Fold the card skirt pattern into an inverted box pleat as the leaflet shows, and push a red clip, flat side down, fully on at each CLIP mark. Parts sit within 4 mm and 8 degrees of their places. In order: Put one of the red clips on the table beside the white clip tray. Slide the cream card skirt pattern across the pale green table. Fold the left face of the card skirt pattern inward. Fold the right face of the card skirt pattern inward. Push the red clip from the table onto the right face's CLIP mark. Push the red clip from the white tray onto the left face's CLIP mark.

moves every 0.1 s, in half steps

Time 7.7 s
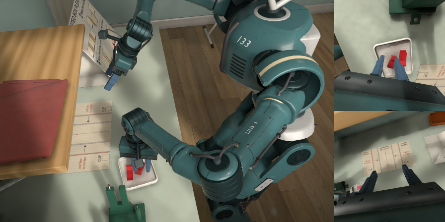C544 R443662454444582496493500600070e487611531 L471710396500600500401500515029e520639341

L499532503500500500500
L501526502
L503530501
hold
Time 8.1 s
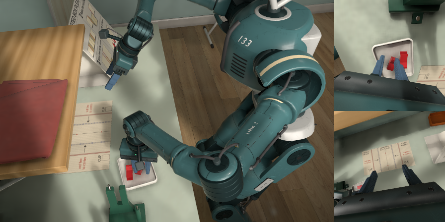C544 R444662454443582496493500600070e487611530 L471712396498600500401498515028e520640341

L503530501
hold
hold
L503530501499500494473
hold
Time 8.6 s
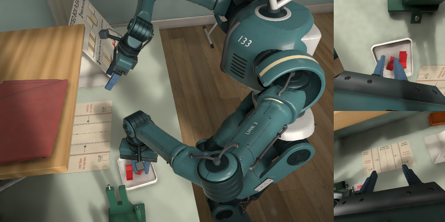C544 R444662454443582496493500600070e487611530 L470712397497600500401497515021e520640341

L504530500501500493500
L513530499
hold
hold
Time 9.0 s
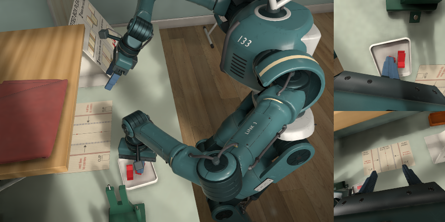C544 R443662454443582496493500600070e487611531 L469712397497600500401497515000e520640341

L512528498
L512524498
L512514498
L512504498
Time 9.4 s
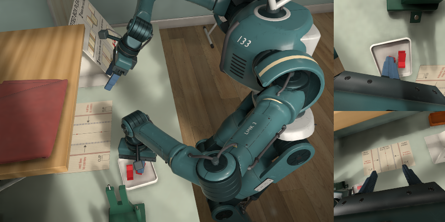C544 R443662454444582496493500600070e487611531 L470711397499600500401498515000e520640341

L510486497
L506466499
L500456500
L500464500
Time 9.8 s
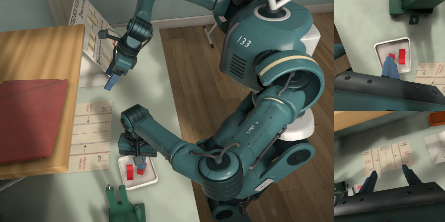C544 R443662454444582496493500600070e487611531 L471705396500600500401500515000e520638341

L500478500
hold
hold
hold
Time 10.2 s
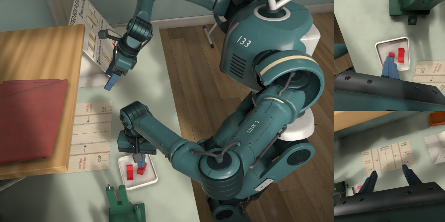C544 R443662454444582496493500600070e487611531 L471703396500600500401500515000e520637340

L499506503499502503529
L498510505501504506500
L499516510503506510500
L497520511502508512500e503504498
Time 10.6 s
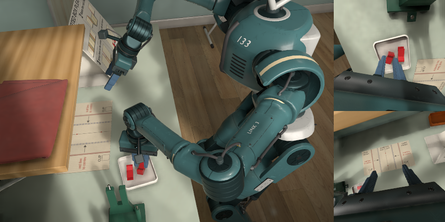C544 R443662454444582496493500600070e487611531 L470705398495600501402495518025e521638340

L495524512503508514500e503504498
L495522512503508514500
L498522508501506511500
L498522505501504506500
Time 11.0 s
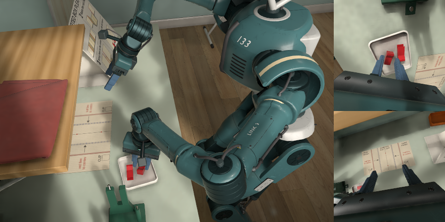C544 R443662454444582496493500600070e487611531 L470710400486599503404486523029e522639339

L500522504
L501520502
L500518500
L497512499
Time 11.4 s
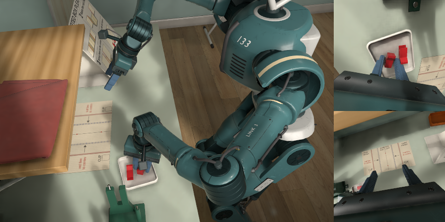C544 R443662454444582496493500600070e487611531 L470714400486599504404485524029e522641340

L497506499
L500502500
hold
hold
L500500500500500500471
